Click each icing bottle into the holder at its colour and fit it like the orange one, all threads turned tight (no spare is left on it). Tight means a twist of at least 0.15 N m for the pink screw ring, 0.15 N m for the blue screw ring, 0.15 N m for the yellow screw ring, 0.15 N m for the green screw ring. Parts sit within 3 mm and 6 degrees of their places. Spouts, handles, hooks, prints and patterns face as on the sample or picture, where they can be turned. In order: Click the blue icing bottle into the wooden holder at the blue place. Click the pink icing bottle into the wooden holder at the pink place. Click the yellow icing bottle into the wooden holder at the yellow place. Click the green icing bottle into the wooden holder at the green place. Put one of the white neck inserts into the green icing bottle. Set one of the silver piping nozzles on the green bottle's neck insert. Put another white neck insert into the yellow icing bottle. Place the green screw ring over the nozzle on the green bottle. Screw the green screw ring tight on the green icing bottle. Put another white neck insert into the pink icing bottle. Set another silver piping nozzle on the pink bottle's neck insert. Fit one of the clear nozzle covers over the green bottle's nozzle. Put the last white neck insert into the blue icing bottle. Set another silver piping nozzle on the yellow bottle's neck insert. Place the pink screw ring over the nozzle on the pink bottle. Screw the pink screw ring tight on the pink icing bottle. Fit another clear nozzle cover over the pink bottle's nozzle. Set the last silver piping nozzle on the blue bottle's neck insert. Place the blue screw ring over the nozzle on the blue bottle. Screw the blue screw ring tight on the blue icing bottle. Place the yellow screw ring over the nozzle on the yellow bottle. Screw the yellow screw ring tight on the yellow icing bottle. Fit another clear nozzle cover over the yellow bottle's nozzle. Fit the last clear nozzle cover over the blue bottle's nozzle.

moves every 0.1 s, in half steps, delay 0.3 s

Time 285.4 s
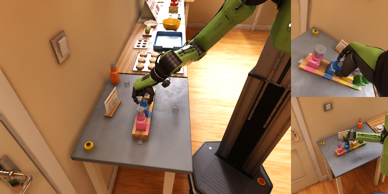C541 R491636399500600500403500525023t507519625i524569626m506545570r489541562e555605455

Rt512517498i490483494
Rt516512499i492486495
hold
Rt515513498i492486494
Rt515514497
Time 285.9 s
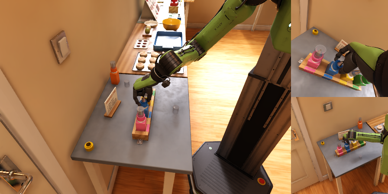C541 R491636399500600500403500525008t499529624i530560625m506545570r489541562e555605455

Rt515515496i492485493
Rt514517495i493484493
Rt513518495i493483494
Rt512519494
Rt510520494i497482494
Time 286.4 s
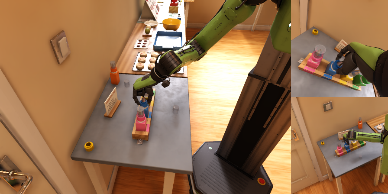C541 R491636400500600500403500525015t507524625i525564625m506545570r489541562e555605455

Rt503500499i497500500
Rt501497500i498503500
Rt500496500i500505500
Rt496498500i502503500
Rt490500500i509501500
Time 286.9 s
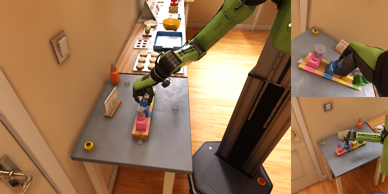C541 R491636400500600500403500524020t517521625i515567626m506545570r489541562e555605455

Rt484504500i515496500
Rt484507500i515493500
Rt491509499i508492499
Rt502513499i499488497
Rt511517498i492484495
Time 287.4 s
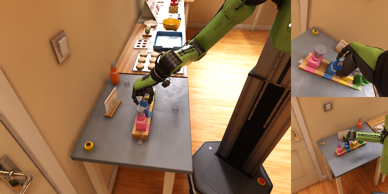C541 R491636399500600500403500525021t503520625i527568626m506545570r489541562e555605455

Rt513517498i491483495
Rt515512499i492486495
Rt515512499i491486495
Rt515513498i491486494
Rt515515496i491485493
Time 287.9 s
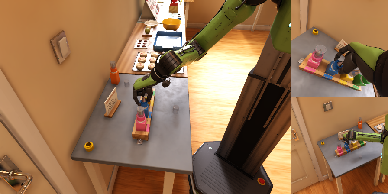C541 R492636399500600500403500525009t501528625i531560625m506545570r489541562e555605455

R502502501t514517495i492485493
Rt514518494i493484493
Rt512519495i495482494
Rt510520494
Ri500481494
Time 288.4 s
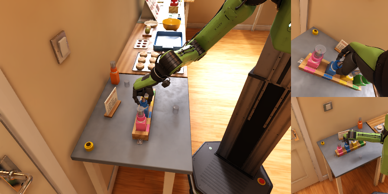C541 R491636400500600500403500525017t511523625i520566626m506545570r489541562e555605455

Rt500498500i499501500
Rt498495500i499504500
Rt497495500i500504500
Rt492498500i506502500
Rt485502500i513498500
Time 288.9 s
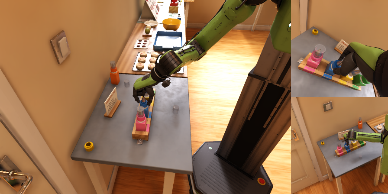C541 R491636400500600500403500525021t518521625i515568626m506545570r489541562e555604455

Rt482507500i516494500
Rt488509499i512492499
Rt498511499i503490498
Rt508515499i494486497
Rt512517498i490483495
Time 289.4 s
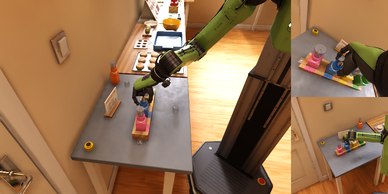C541 R492636399500600500403500525016t498524625i532565625m506545570r489541562e555605455

Rt515512499i491485495
Rt515512499
Rt515512498i492485494
Rt515514497
Rt515515496i492484493
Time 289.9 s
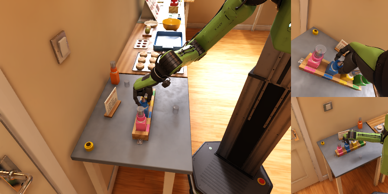C541 R491636399500600500403500525011t502527625i529561626m506545570r489541562e555605455

Rt514517495i492484493
Rt513518495i493483493
Rt511519494i495482493
Rt509520494i499481494
Rt501499499i498500500
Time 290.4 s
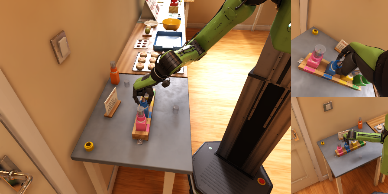C541 R491636400500600500403500525017t511523625i521565626m506545570r489541562e555605455

Rt499496500i499504500
Rt499496500i500504500
Rt495497500i504502500
Rt488500500i510499500
Rt483505500i515495500
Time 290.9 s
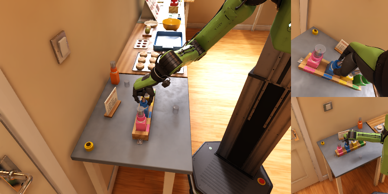C541 R491636400500600500403500525022t517520625i514569625m506545570r489541562e555605455

Rt484508500i514493500
Rt494510500i507492499
Rt504513499i497488497
Rt512517498i491483495
R500500500t515512499
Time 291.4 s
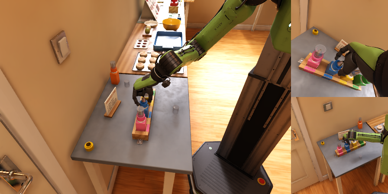C541 R492636399500600500403500525016t497524625i532564626m506545570r489541562e555605455

Rt515512499i492485495
Rt515512498i492485494
Rt514514497i491485493
Rt515515496i491485493
Ri491484493
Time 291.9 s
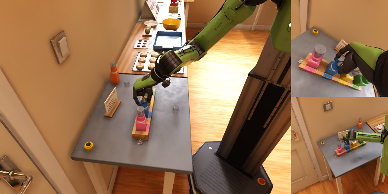C541 R491636400500600500403500525011t503527625i530561626m506545570r489541562e555605455

Rt514518495i493483494
Rt512519494i495482493
Rt510520494i498482494
Rt502500499i497500500
Rt500498499i499503500
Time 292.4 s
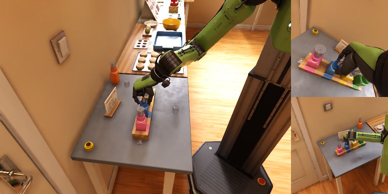C541 R491636400500600500403500525017t513523625i519565626m506545570r489541562e555605455

Rt500496500i499504500
Rt498497500i501503500
Rt491499500i507501500
Rt484503500i514497500
Rt483507500i516493500
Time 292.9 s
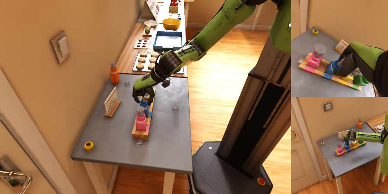C541 R491636399500600500403500525023t517519624i515569626m506545570r489541562e555605455

Rt489509500i510492499
Rt500512500i500489498
Rt510516499i493485496
Rt513517497i491483494
Rt515512499i492486495
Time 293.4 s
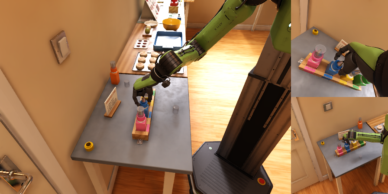C541 R491636399500600500403500525010t498528625i532561625m506545570r489541562e555605455

Ri491486495
Rt515512498i491486494
Rt515514497i491485494
Rt515515495
Rt515517495i493484493
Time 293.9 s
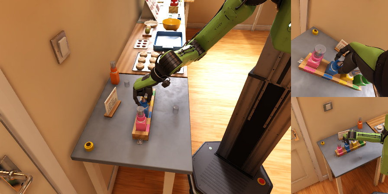C541 R491636399500600500403500525012t502527625i528562626m506545570r489541562e555605455

Rt514519494i494483493
hold
Rt510521494i499481494
Rt502499500i498501500
Rt500496499i499504500
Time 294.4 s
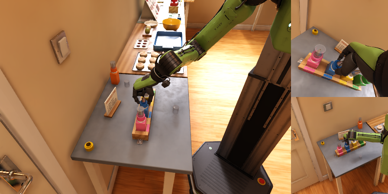C541 R491636400500600500403500525018t515522625i516566625m506545570r489541562e555605455

hold
Rt494498500i505502500
Rt487501500i512499500
Rt482506500i516495500
Rt485508500i513493500
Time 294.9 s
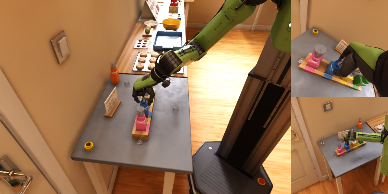C541 R491636399500600500403500524024t516519624i516570625m506545570r489541562e555605455

Rt495510500i504491499
Rt506514500i495486497
Rt513517498i491483494
Rt516512499i492485495
hold
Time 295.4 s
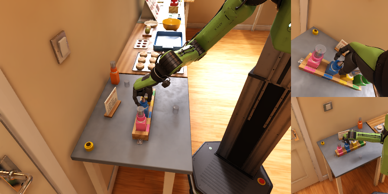C541 R491636399500600500403500525009t499529625i531561625m506545570r489541562e555605455

Rt515512498i492486494
Rt515513497i491485494
Rt515514496i491485493
Rt515516495i492484493
Rt514518495i493483493
